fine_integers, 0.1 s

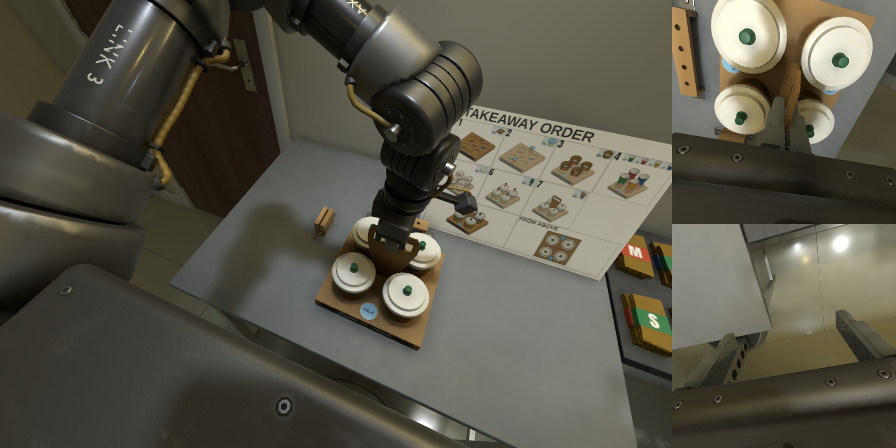R 339 -506 1060, 0 0 -100, 0 -100 0, 110. L 413 40 957, 0 0 -100, -100 4 0, 2. Base. Head 23 53. Camera 119 29 1380, 56 24 -80, 39 -92 0
33900,-50565,106019,-31411,1,-1,11000,41346,4022,95665,-21798,22585,-49,213,0,0,0,3988,9192

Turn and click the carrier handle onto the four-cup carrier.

33908,-50551,106019,-31413,1,-1,11000,41359,3999,94654,-21791,22575,-4,0,2,-1,2,3982,9192
